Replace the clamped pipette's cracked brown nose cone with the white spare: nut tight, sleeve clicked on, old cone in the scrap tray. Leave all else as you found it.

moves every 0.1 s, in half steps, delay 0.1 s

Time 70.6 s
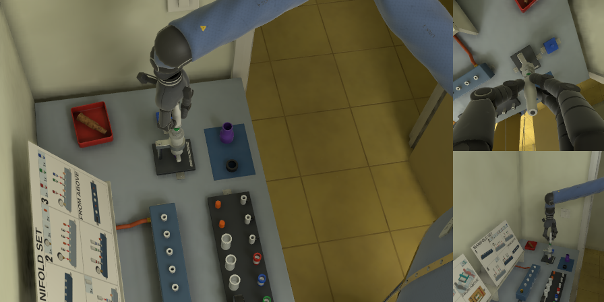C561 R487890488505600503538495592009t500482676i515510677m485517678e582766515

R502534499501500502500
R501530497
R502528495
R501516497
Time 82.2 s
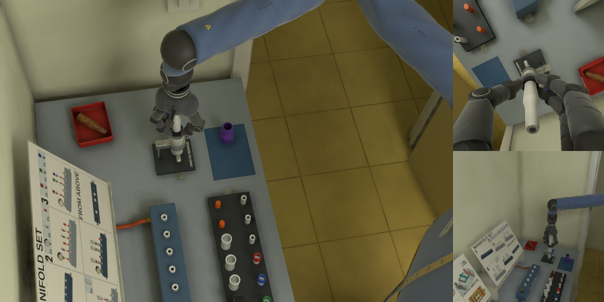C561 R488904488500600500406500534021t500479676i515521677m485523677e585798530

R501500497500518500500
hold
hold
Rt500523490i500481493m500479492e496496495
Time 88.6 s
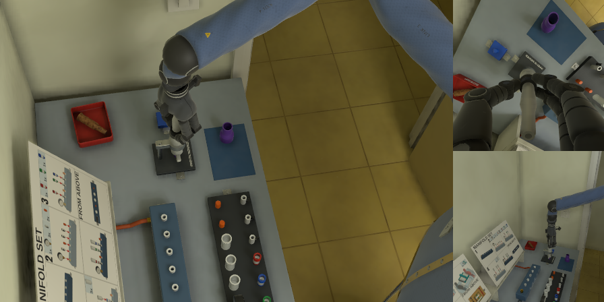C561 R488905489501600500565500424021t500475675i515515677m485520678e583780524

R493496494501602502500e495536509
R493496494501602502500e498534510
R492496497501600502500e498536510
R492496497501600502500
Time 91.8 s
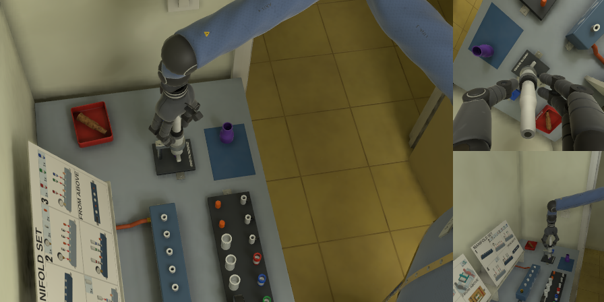C561 R487905489500600500437500423038t500469677i515530678m485530678e584783525

R501496497500400500500e492474482
R499496498500400500500t500499500
R501498497500400500500
R501496497501398502500e493470479
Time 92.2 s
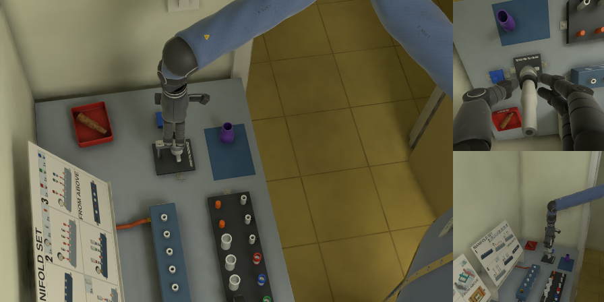C561 R487905489501600500506500400038t500469677i515530678m485530678e583776521

R503496497500396500500
R501496497500394500500
R501498497500396500500e490468472
R499496498501396502500
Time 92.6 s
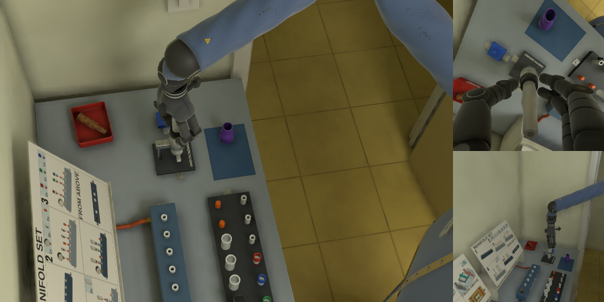C561 R487905488500600500574499433038t500469677i515530678m485530678e582769517

R501494497500394500500
R501496497500394500500e489468468
R501498497500396500500
R501496497500396500500
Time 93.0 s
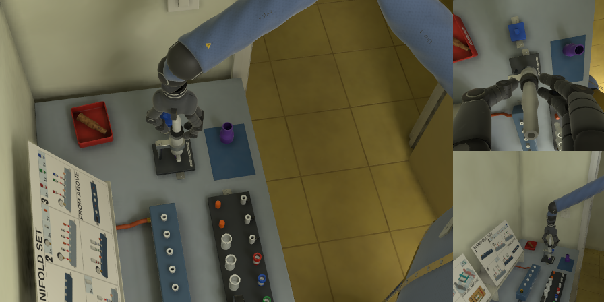C561 R487905489500600500600500505038t500469677i515530678m485530678e580760510

R503496497500394500500e488470462
R502496499500398500500
R501496497500402500500e490484472
R501496497500404500500e494498490
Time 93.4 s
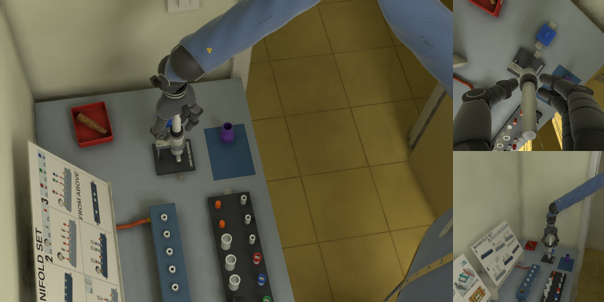C561 R487905489500600500569499572038t500469677i515530678m485530678e579753501

R501498497500402500500e496506500
R502498499500408500500e496510506
R501498497500424500500e500518515
R501496497500446500500e499524520
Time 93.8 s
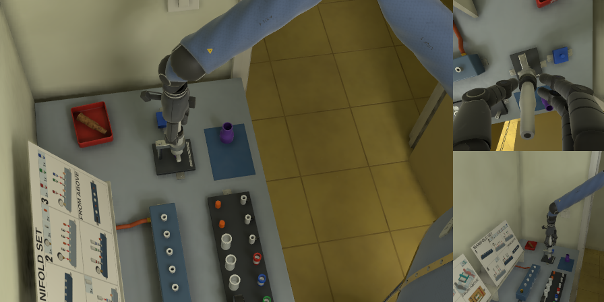C561 R487905489500600500507500600038t500469677i515530678m485530678e578751500

R501498497500472500500
hold
hold
Rt500503500i500499500m500498500e496516510
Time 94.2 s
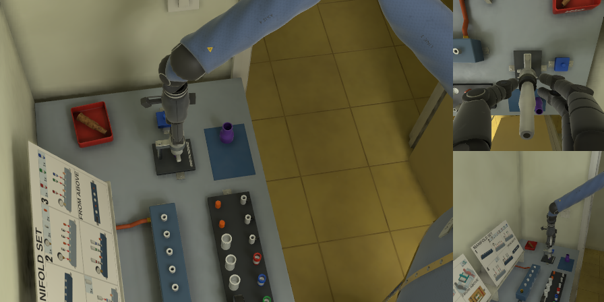C561 R487905489500600500488500599038t500469677i515530678m485530678e579753502

Rt500506500i500495500m500494500
Rt500506500e498516510
Rt500501500i500495500m500494500
Rt500500499i500495500m500494500
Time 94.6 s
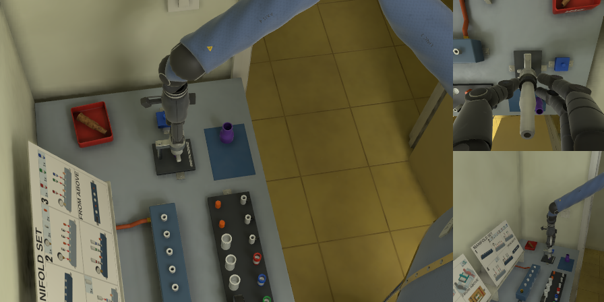C561 R487905488500600500489500599030t500472677i515526678m485524678e580755504

Ri500495500m500494500
R501498497500504500500i500495500m500494500
R501498497500510500500i500495500m500499500
R500496496500526500500i500495500m500500499
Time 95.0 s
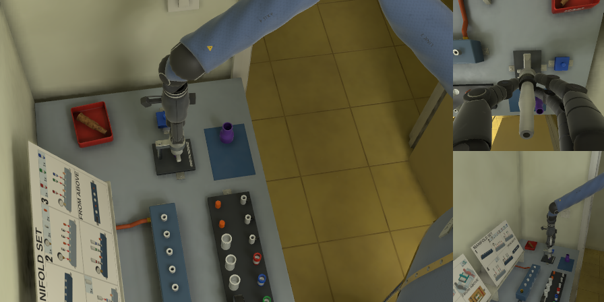C561 R487905489500600500491500600027t500471677i515520678m485520679e580755505

R500496496500546500500i500495500
R500498496500572500500t500506498i500496498m500492497
R503498497500594500500t500518494i500488495m500483494
R503498497500604500500t500527489i500481491m500475490
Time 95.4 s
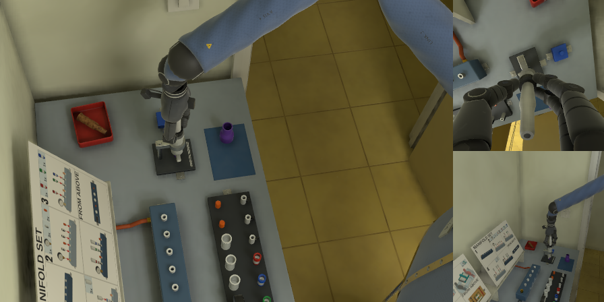C561 R487905489500600500532500595024t500473676i515517678m485521678e580759508

R502498495500606500500t500529487i500479490m500473489
R502496495500606500500e500542526
R501496493500606500500i500480491
R500496494500604500500t500527488
